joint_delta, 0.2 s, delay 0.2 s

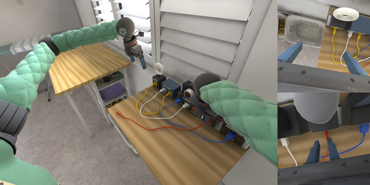R joints 106 12 -110 92 -86 66 -120, 795 156 71, 20 7 -98, 34 -94 0, 22. L joints 126 84 -113 119 89 -91 50, 627 545 202, 20 6 -98, 28 -96 0, 110. Torso joints 538. Camera 459 -151 575, 16 76 -64, 95 -30 -12

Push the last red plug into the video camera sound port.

R507476517567487481444501 L500500500499500500500500
